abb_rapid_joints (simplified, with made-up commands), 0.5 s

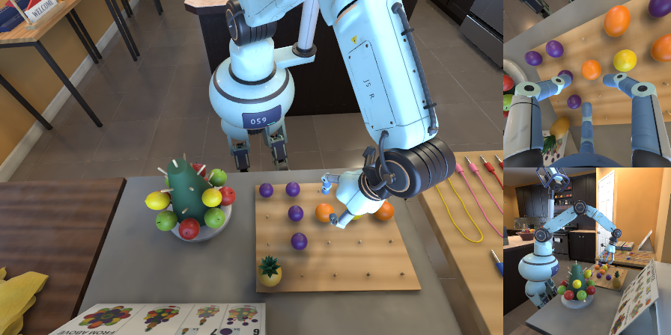R joints -9 43 80 -4 69 -15, 487 69 895, -33 -9 -94, 84 43 -33, 55, tips 0 -36 146, 31 18 146, -31 18 146. Torso joints 278. Base. Camera 721 -166 1426, -60 10 -80, 25 97 -7
MoveAbsJ [-9.0,43.5,79.9,-3.9,68.7,-15.1], v10, fine, tool0;
g_MoveTo 55.5;
Set_thumb [0.0,-35.7,146.2];
Set_index [31.0,17.8,146.2];
Set_middle [-31.0,17.9,146.2];
Set_torso [278.0];
Set_base [0.0,0.0,0.0];

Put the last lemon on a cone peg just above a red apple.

MoveAbsJ [-11.8,46.3,78.6,5.6,62.2,-20.0], v200, fine, tool0;
Set_thumb [0.0,-35.8,146.2];
Set_index [30.8,17.6,146.1];
Set_middle [-31.3,18.4,146.1];
Set_base [0.0,0.1,0.0];
